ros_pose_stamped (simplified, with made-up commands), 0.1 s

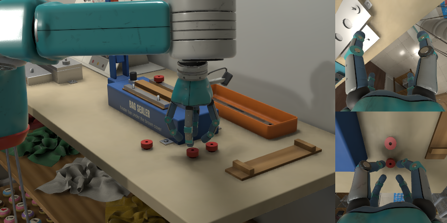R 412 -308 47, -1 1 -100, -77 -64 0, 37, tips 0 -25 123, 25 0 123, 0 25 123, -25 0 123. L 339 336 190, 0 0 -100, 0 -100 0, 126, tips 0 73 123, 73 0 123, 0 -73 123, -73 0 123. Camera -275 -1090 495, 58 73 -35, 78 -63 -2
right_pose: {position: {x: 0.4119, y: -0.3081, z: 0.0475}, orientation: {x: -0.906, y: 0.422, z: 0.006, w: 0.002}}
right_gripper: {position: 0.0369}
right_thumb: {thumb_x: 0.0000, thumb_y: -0.0252, thumb_z: 0.1228}
right_index: {index_x: 0.0247, index_y: 0.0000, index_z: 0.1228}
right_middle: {middle_x: 0.0000, middle_y: 0.0251, middle_z: 0.1227}
right_ring: {ring_x: -0.0249, ring_y: 0.0000, ring_z: 0.1232}
left_pose: {position: {x: 0.3391, y: 0.3363, z: 0.1901}, orientation: {x: -1.000, y: 0.000, z: 0.001, w: 0.000}}
left_gripper: {position: 0.1261}
left_thumb: {thumb_x: 0.0000, thumb_y: 0.0727, thumb_z: 0.1231}
left_index: {index_x: 0.0728, index_y: 0.0000, index_z: 0.1231}
left_middle: {middle_x: 0.0000, middle_y: -0.0728, middle_z: 0.1231}
left_ring: {ring_x: -0.0728, ring_y: 0.0000, ring_z: 0.1231}

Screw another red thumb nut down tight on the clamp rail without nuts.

right_pose: {position: {x: 0.4125, y: -0.3070, z: 0.0442}, orientation: {x: -0.906, y: 0.422, z: 0.006, w: 0.002}}
right_gripper: {position: 0.0364}
right_thumb: {thumb_x: 0.0000, thumb_y: -0.0247, thumb_z: 0.1228}
right_index: {index_x: 0.0243, index_y: 0.0000, index_z: 0.1226}
right_middle: {middle_x: 0.0000, middle_y: 0.0244, middle_z: 0.1224}
right_ring: {ring_x: -0.0248, ring_y: 0.0000, ring_z: 0.1232}
left_pose: {position: {x: 0.3392, y: 0.3363, z: 0.1901}, orientation: {x: -1.000, y: 0.000, z: 0.001, w: 0.000}}
